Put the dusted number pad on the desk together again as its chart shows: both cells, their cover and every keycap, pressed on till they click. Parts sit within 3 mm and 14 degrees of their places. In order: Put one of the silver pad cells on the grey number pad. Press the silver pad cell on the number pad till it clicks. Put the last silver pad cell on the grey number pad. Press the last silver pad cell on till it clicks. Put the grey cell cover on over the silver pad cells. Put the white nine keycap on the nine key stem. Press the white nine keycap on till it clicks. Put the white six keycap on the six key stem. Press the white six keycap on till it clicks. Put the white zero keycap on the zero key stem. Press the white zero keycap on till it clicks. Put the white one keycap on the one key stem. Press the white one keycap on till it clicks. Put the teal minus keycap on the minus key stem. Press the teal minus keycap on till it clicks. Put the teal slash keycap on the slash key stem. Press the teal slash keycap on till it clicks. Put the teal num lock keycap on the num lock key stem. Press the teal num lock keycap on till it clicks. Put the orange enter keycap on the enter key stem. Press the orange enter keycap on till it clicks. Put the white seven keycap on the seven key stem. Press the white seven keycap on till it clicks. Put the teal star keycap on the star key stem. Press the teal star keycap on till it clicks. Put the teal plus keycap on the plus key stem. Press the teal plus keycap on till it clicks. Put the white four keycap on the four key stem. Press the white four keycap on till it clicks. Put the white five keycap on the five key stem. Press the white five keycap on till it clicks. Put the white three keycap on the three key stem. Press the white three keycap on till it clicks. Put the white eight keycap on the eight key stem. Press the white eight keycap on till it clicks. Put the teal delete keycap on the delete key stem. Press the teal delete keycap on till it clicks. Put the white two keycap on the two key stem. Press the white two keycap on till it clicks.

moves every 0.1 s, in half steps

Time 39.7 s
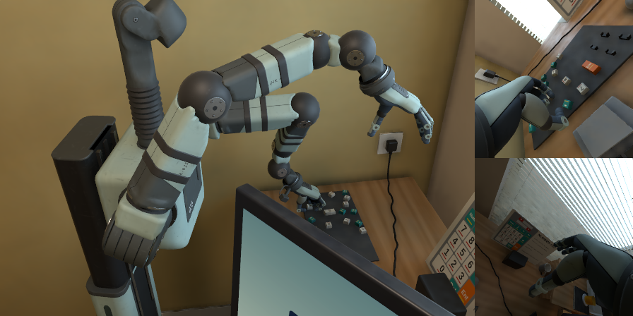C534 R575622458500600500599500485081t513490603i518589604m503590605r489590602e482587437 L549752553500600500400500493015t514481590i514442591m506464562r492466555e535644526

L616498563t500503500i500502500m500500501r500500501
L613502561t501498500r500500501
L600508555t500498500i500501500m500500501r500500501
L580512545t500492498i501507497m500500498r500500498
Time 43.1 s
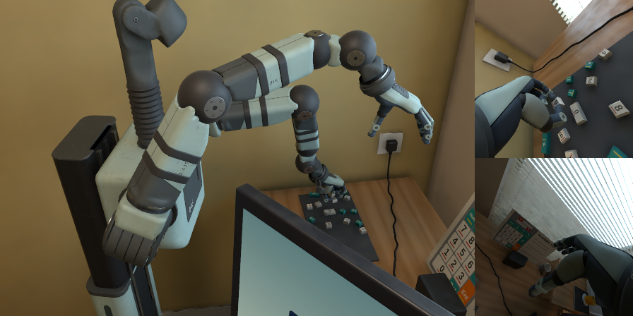C534 R575622458500600500599500485081t513490603i518589604m503590605r489590602e482587437 L564750562500600500410500456006t515474591i515449592m506463554r492466549e535638526

L375500442499410502500e493490428
L375500442500408500500e492506421
L376502445500406500500e491514431
L377504446500408500500r500499500e490518446
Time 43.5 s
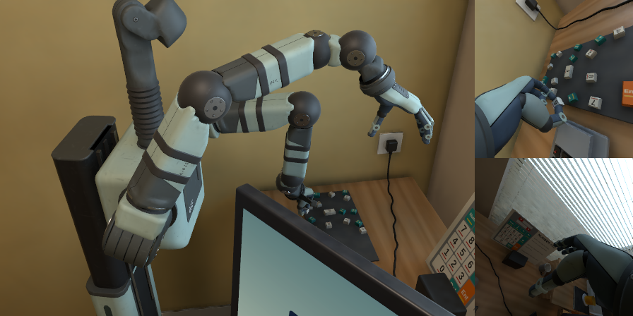C534 R575622458500600500599500485081t513490603i518589604m503590605r489590602e482587437 L539750549500600499455499411007t514474591i515449592m506462553r492465547e533637512

L389508453502418501500
L408508460501432503500
L434508471499450502500
L458508482499468502500
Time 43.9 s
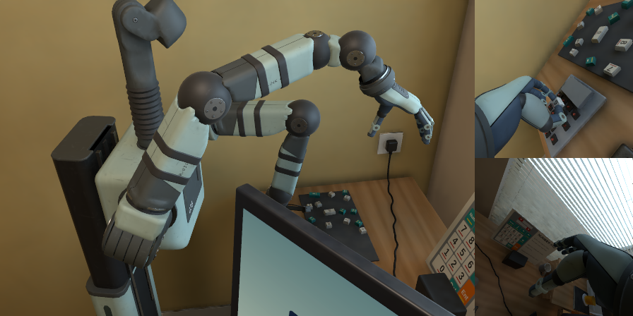C534 R575622458500600500599500485081t513490603i518589604m503590605r489590602e482587437 L521751541500600500502500400007t514474591i515449592m506462553r492464547e532639507

L477506491500484500500
hold
hold
hold
L497508501
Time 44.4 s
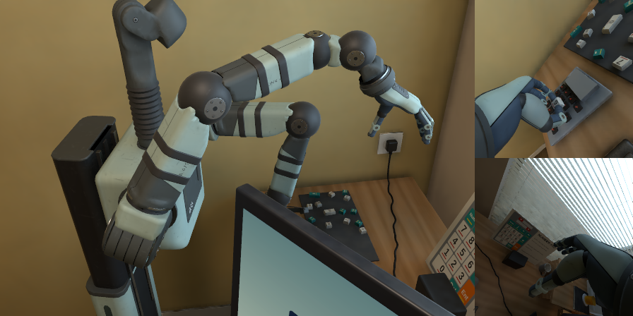C534 R575622458500600500599500485081t513490603i518589604m503590605r489590602e482587437 L518752540500600500509500400007t514474591i515449592m506462553r492464547e533640507

L496516503500498500500
L497518501
L498514499
L498508499
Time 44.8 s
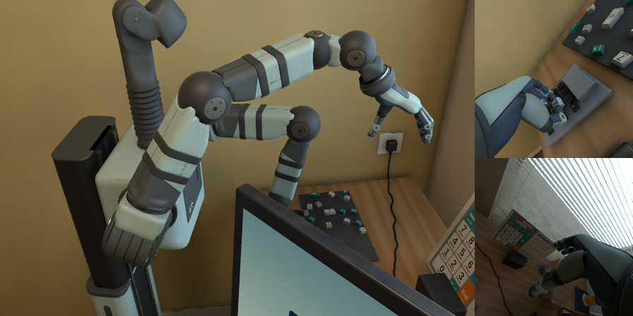C534 R575622458500600500599500485081t513490603i518589604m503590605r489590602e482587437 L518756540500600500510500401007t514474591i515449592m506462553r492464547e533644507

L498506499t500495498i501505498
Lt500498499i500502499
Lt500501500i500499500
hold
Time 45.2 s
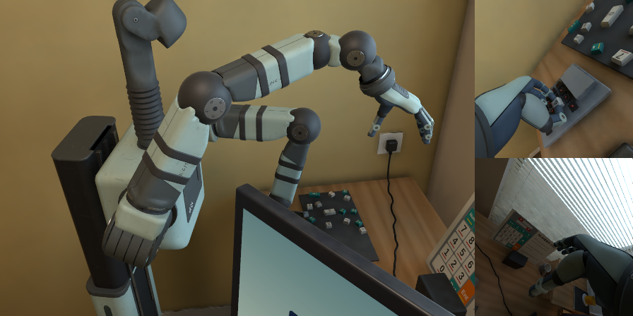C534 R575622458500600500599500485081t513490603i518589604m503590605r489590602e482587437 L518757540500600500510500401007t514475591i515449592m506462553r492464547e533645507

Lt500502500i500499500
Li500498500
L498496499i500497500m500500501r500501501
L496490498t500499500i500498500m500501504r500501504
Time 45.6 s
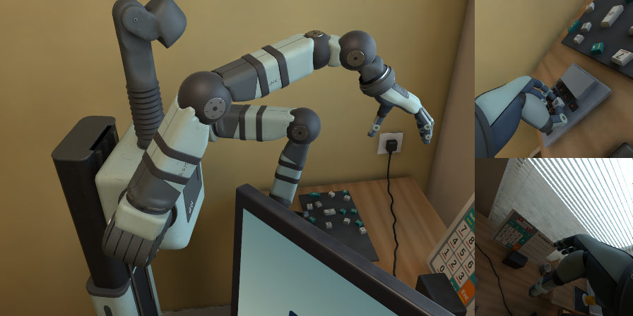C534 R575622458500600500599500485081t513490603i518589604m503590605r489590602e482587437 L518756540500600500510500401010t514476591i515446592m506462553r492464547e533644507

L496484498t500498500i500503500m499502509r500502508
Lt500495500i500505500
Li500506500m500500505
L498498499i501506500
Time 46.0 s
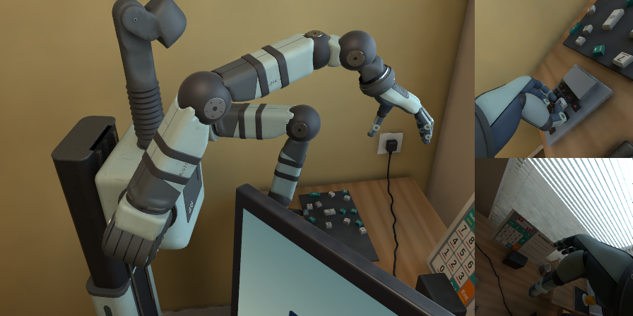C534 R575622458500600500599500485081t513490603i518589604m503590605r489590602e482587437 L518755540500600500510500401003t514472591i515450592m505464561r492466555e533643507

Li501506500
Lt500499500i501506499
Lt500497500
Lt500496499
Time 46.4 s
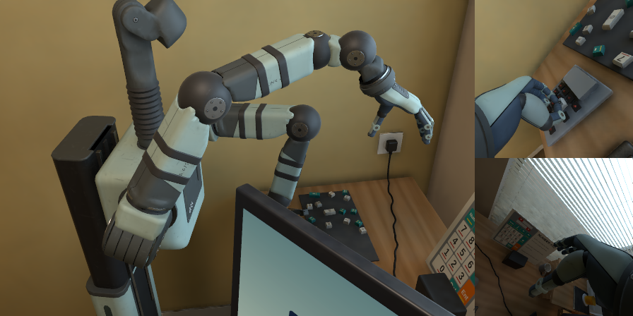C534 R575622458500600500599500485081t513490603i518589604m503590605r489590602e482587437 L518754540500600500510500401000t514470591i516457592m506463562r492466555e533642507

Lt500495500
L498506499t500496500
L498512499t500496500
L498516499t500499499i500502499
